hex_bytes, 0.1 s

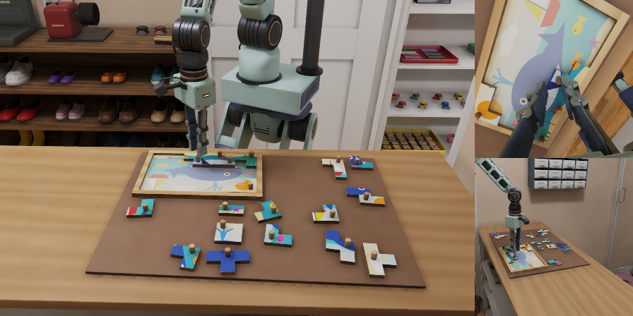R -101 540 913, 0 100 -1, -62 0 79, 24. Base. Camera 618, 0 54 84, 100 0 0

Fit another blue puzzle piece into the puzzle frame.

8347007F07FE7F78EAD43800800800
